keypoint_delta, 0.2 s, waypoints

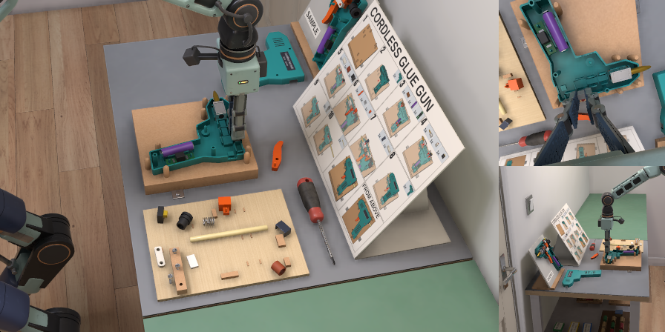R 2 986 1014, 0 100 0, -21 0 98, 14. Base. Camera 1880, 2 73 68, 100 -3 0

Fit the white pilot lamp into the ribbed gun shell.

R499500500499500505501500496 B500500500
